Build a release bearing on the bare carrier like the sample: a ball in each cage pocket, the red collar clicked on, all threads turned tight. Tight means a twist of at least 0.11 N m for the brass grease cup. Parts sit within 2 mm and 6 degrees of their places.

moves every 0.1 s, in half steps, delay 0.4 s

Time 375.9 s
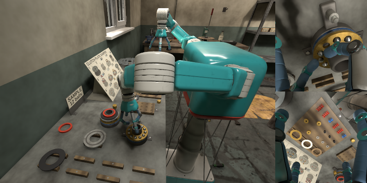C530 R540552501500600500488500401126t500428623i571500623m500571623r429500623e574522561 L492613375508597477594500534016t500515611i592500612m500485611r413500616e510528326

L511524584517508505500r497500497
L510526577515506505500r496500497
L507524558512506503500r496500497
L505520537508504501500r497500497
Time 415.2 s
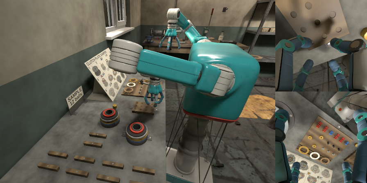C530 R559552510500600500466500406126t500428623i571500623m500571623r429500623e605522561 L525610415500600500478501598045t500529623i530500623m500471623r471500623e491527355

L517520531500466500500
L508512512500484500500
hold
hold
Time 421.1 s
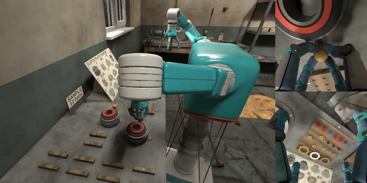C530 R559552510500600500466500406126t500428623i571500623m500571623r429500623e605522561 L502612383500600500403500477019t500515623i516500623m500483623r483500623e502527318

L503498497500614500500m499520489
L503498497500614500500m499520489e500496500
L503498497500614500500m499520489
L503498497500614500500m499520490
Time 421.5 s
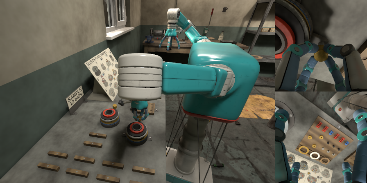C530 R559552510500600500466500406126t500428623i571500623m500571623r429500623e605522561 L502612384500600500418500558019t500515623i515500623m500483623r483500623e501527318

L502496495501614498500m499520490e503496499
L502496495501614498500m499520490r518500490
L502498496500614500500m499519489
L502498496500614500500m499519489
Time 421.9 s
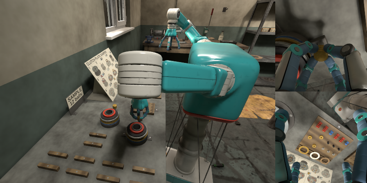C530 R559552510500600500466500406126t500428623i571500623m500571623r429500623e605522561 L502613384500600500489500599019t500515623i515500623m500483623r483500623e501527319

L500496496500614500500m499520489e501496503
L500496496500614500500m499519489
L500496496500614500500m499519489
L500496496500614500500m499519489e501498498
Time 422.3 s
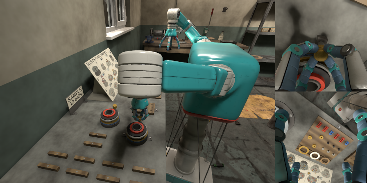C530 R559552510500600500466500406126t500428623i571500623m500571623r429500623e605522561 L502613384500600500568500574019t500515623i515500623m500483623r483500623e501526318

L499496497500614500500m499519489
L499496497500614500500m499520489
L499496497502614501500m499520490e503496499
L499496497502606501500m499520490
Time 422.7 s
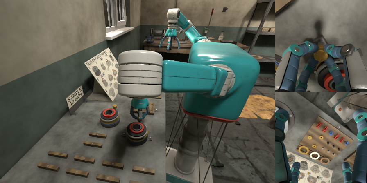C530 R559552510500600500466500406126t500428623i571500623m500571623r429500623e605522561 L502613384500600500600500508019t500515623i515500623m500483623r483500623e501526319

L498496499500568500500m499520489
Lm499520489
Lm499520489
Lm499520489
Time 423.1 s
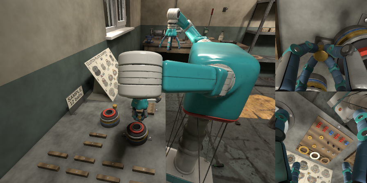C530 R559552510500600500466500406126t500428623i571500623m500571623r429500623e605522561 L502613384500600500572500431018t500515623i515500623m500483623r483500622e501526319

Lt500489495i486500493m499515492r514500493
Lt500496498i495500498m500505498r505500498
Lt500501500i501500500m500499500r499500500
Lt500502500i502500500m500498500r498500500
Lt500503500i503500500m500497500r497500500
Lt500503500m500497500r497500500
Li502500499m500498500r499500500
hold
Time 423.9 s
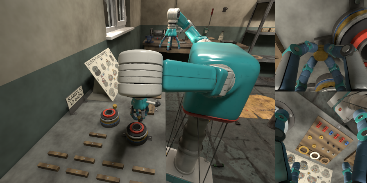C530 R559552510500600500466500406126t500428623i571500623m500571623r429500623e605522561 L502613383500600500539500408020t500516623i516500623m500482623r483500623e501526319

L503498499500492500500t500501500i501500500
L503492499500454500500r499500500
L503488499500410500500
L501490498500388500500t500501500e504494502
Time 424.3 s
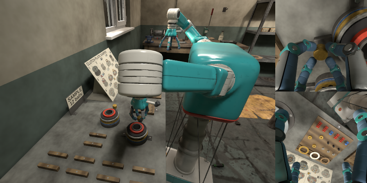C530 R559552510500600500466500406126t500428623i571500623m500571623r429500623e605522561 L502612384500600500539500408027t500519624i520500623m500479623r480500623e501526319

L500494500498386499500e500492504
L500496500497386501500
L502498501499386502500
L503498499500384500500e500500500
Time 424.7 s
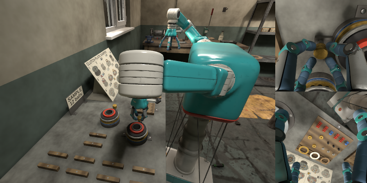C530 R559552510500600500466500406126t500428623i571500623m500571623r429500623e605522561 L502611383500600500568500427028t500520624i521500623m500479623r480500623e502526318

L501498498500384500500
L500498500499386502500
L502498501500386500500e500502500
L502498501500386500500
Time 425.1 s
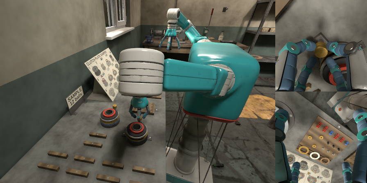C530 R559552510500600500466500406126t500428623i571500623m500571623r429500623e605522561 L502611384500600500600500502029t500521624i521500623m500479623r479500623e502525318

L501498498499384502500
L501498498497384501500e499498502
L502496501500386500500
L502496501500386500500
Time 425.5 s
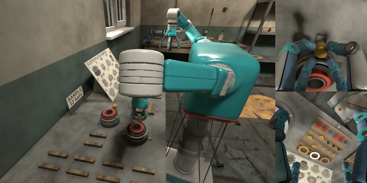C530 R559552510500600500466500406126t500428623i571500623m500571623r429500623e605522561 L502611383500600500564500577029t500521624i521500623m500479623r479500623e502525318

L501498498500384500500e500498504
L501498498500384500500
L502498501497384501500
L502498501498384499500
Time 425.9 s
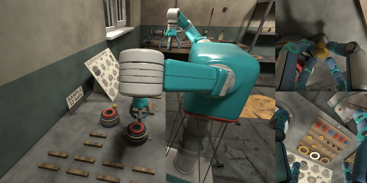C530 R559552510500600500466500406126t500428623i571500623m500571623r429500623e605522561 L502611384500600500483500599029t500521624i521500623m500479623r479500623e502525318

L500498500500386500500e500498504
L501502498499386502500
L503508499497392501500t500495500i496500500m500504500r503500500
L502506501500432500500t500494500i495500500m500505500r504500500
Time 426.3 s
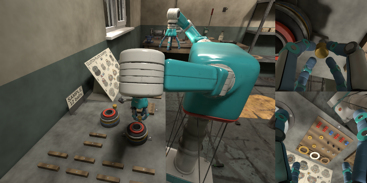C530 R559552510500600500466500406126t500428623i571500623m500571623r429500623e605522561 L502611383500600500414500551029t500521624i521500623m500479623r479500623e502525318

L500500500500474500500t500494499i495500500m500505500r504500500
Lt500499499i495500500m500505500r504500500
Lt500498499i498500499m500503499r501500499
Lt500492497i491500496m500510496r509500496
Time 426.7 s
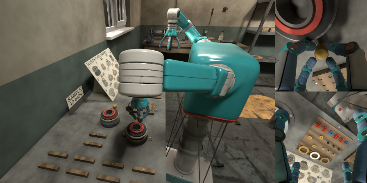C530 R559552510500600500466500406126t500428623i571500623m500571623r429500623e605522561 L502612383500600500404500471028t500520624i520500623m500479623r479500623e502526318

Lt500487494i484500491m500516491r516500492
Lt500485492i481500488m500520488r520500489
L503498499500508500500i481500490r519500490
L503498499500548500500i482500490r518500490
L501498498500590500500e500496500
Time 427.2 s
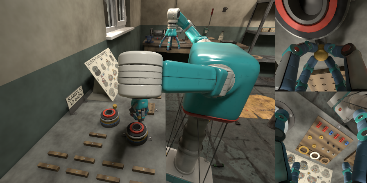C530 R559552510500600500466500406126t500428623i571500623m500571623r429500623e605522561 L502612383500600500408500461021t500516623i516500623m500483624r482500623e501526318

L503498499503610499500
L503496499501614498500
L503496499500616500500e499496502
L503498499500616500500
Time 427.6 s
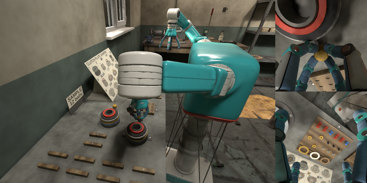C530 R559552510500600500466500406126t500428623i571500623m500571623r429500623e605522561 L502613383500600500401500484018t500515623i515500623m500483623r483500622e501527318

L503496499500616500500
L503496497501616498500e501494503
L503498497503614499500
L503496497502614501500
